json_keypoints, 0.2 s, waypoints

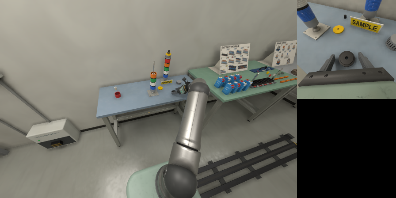R 689 -339 761, 62 44 -64, 58 -82 -1, 75. Base. Camera 12 128 1395, 70 -20 -69, -27 -96 0
{"arm": {"points": [614.2, -392.1, 838.2, 661.8, -300.0, 761.5, 716.2, -377.3, 760.7]}, "base": [0.0, 0.0, 0.000]}

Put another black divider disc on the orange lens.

{"arm": {"points": [615.9, -391.1, 835.6, 663.6, -299.2, 758.8, 717.9, -376.5, 758.1]}}
